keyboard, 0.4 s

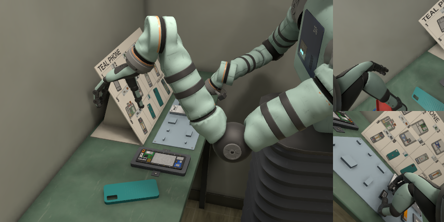R 117 678 1124, 0 100 0, -96 0 26, 13, tips 15 21 91, 15 57 92, 6 36 63. L -106 411 729, 0 100 0, 99 0 -11, 81, tips 13 10 103, 18 -89 104, 3 -90 105. Base. Camera 695, 1 51 86, 100 -1 0

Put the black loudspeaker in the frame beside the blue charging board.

R> f5 x1 thumb 0 2 0 index 0 -3 -1
